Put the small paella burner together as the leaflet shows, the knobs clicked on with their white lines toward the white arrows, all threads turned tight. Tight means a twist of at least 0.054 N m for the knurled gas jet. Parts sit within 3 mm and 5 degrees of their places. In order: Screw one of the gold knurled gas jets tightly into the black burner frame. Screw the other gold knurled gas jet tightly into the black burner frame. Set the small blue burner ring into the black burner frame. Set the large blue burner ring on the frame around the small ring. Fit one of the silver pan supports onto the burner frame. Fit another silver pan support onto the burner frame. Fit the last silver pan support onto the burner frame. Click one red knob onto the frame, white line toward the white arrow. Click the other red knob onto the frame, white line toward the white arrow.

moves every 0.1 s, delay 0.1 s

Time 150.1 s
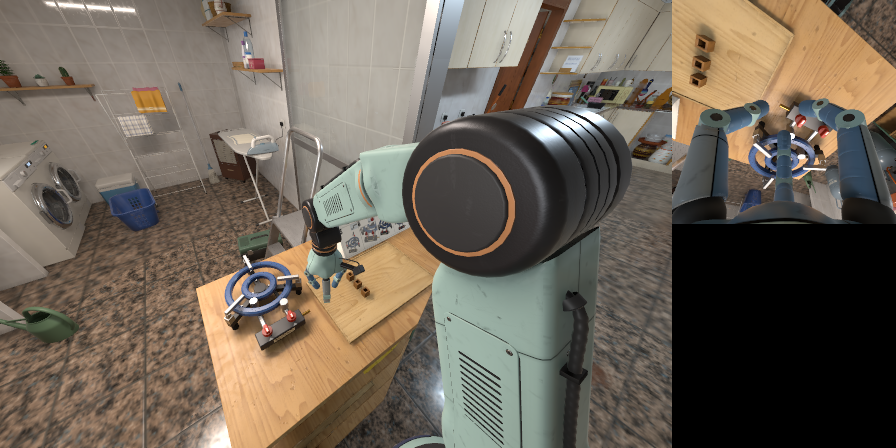C536 R493629353500600500419500442040t500472647i524514647m476514647e530519289

hold
hold
hold
hold
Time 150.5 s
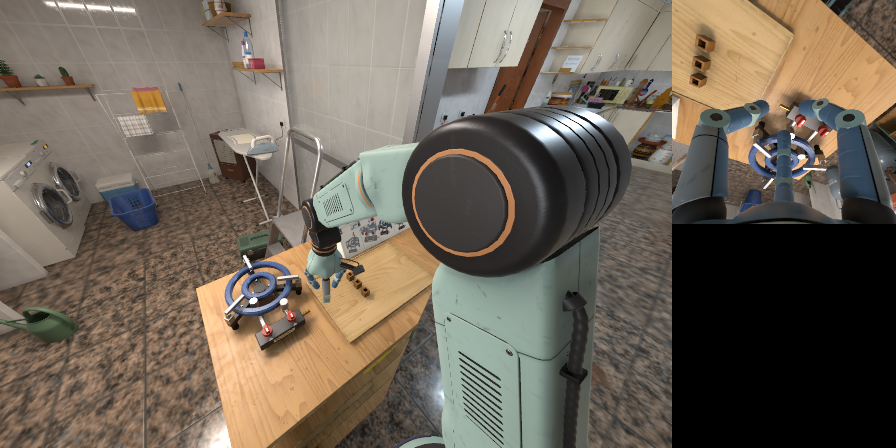C536 R493629353500600500419500442040t500472647i524514647m476514647e530519289

hold
hold
hold
hold
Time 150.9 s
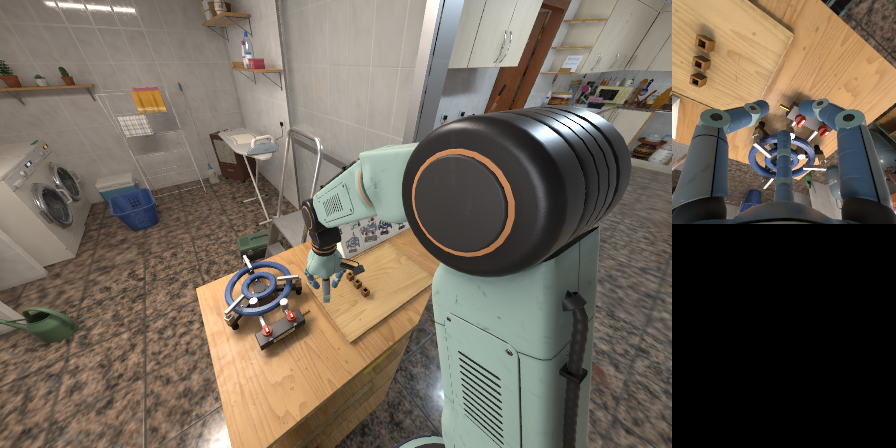C536 R493629353500600500419500442040t500472647i524514647m476514647e530519289

done
